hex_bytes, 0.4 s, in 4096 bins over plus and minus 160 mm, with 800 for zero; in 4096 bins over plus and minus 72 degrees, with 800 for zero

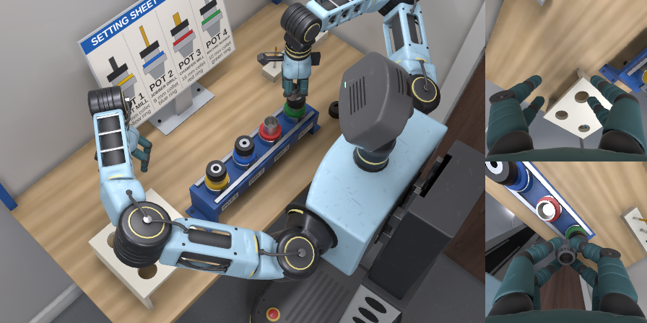R 128 1051 848, 1 100 1, -4 -1 100, 9, tips 19 -12 130, 19 13 130, -19 13 130, -19 -13 130. L -272 1098 669, 0 100 0, 100 0 -7, 70, tips 19 43 131, 19 -43 131, -19 -43 131, -19 43 131. Base. Camera 1301, 0 86 52, 100 0 0

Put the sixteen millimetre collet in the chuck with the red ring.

9AF6BB940800800800FFF8008008008008008008008008008008008007F77F980380080080060C800800800800800800800800800800800800800800800
